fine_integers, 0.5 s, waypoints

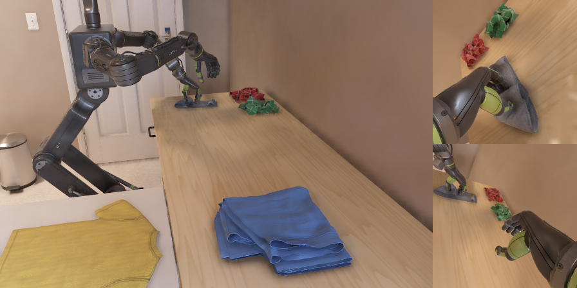R 476 -232 1031, 12 13 -98, 69 71 18, 43, tips 15 18 124, 21 76 125, 4 76 125, -12 76 122, -28 78 109. L 456 157 809, -7 2 -100, -99 12 7, 35, tips 15 -22 124, 21 -72 125, 4 -72 126, -13 -71 122, -28 -73 109. Base. Camera 227 -1776 1423, 17 90 -41, 98 -19 -2
47638,-23171,103061,11514,28444,2533,4274,1513,1790,12434,2101,7560,12492,430,7569,12481,-1238,7586,12179,-2785,7824,10940,45612,15685,80864,20500,-23261,-971,3475,1507,-2227,12415,2111,-7157,12545,420,-7248,12580,-1306,-7098,12222,-2834,-7284,10934,0,0,0

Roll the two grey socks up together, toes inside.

47626,-23170,103054,11509,28438,2526,4278,1519,1780,12407,2095,7626,12470,426,7650,12479,-1248,7559,12163,-2777,7831,10937,46679,15445,81157,21206,-24041,852,4168,1570,-1614,12390,2111,-7257,12545,437,-7217,12496,-1306,-7277,12229,-2714,-7497,10881,-10,7,2
